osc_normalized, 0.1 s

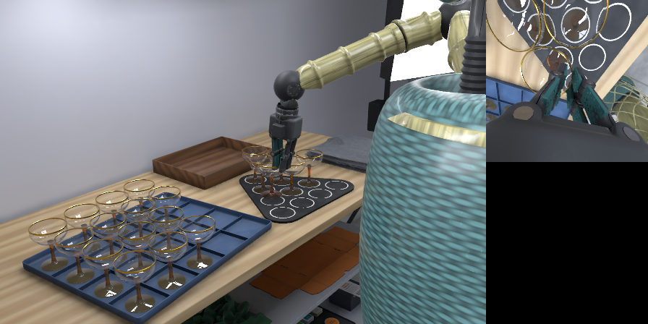R 659 -280 135, 11 2 -99, -98 -15 -11, 11. Camera -215 770 631, 66 -67 -34, -72 -69 -3

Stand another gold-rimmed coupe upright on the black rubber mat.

[-0.001, -0.004, -0.041, 0.000, 0.000, 0.000, 1.00]
